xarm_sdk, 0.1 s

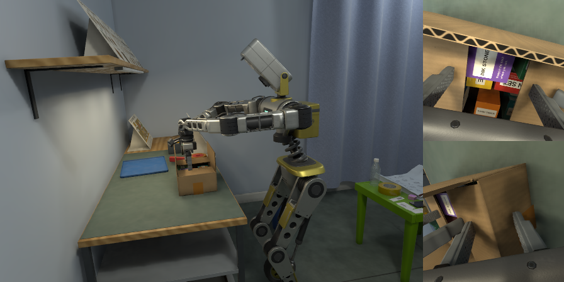R 517 -176 90, 1 70 -72, 0 -72 -70, 56. L 515 -54 112, 0 0 -100, 0 -100 0, 110. Base. Camera 598 1318 556, -14 -96 -23, -98 16 -6
right.set_servo_cartesian([516.8, -176.3, 89.5, -135.9, -0.2, -0.3])
right.set_gripper_position(432)
left.set_servo_cartesian([515.4, -53.6, 112.2, -179.7, 0.0, 0.0])
left.set_gripper_position(849)
base.move(0.0, 0.0, 0.0)

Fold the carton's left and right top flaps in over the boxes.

right.set_servo_cartesian([506.7, -192.6, 106.5, -135.5, -0.6, 0.2])
right.set_gripper_position(427)
left.set_servo_cartesian([515.9, -54.3, 110.2, -180.1, 0.0, 0.0])
left.set_gripper_position(850)
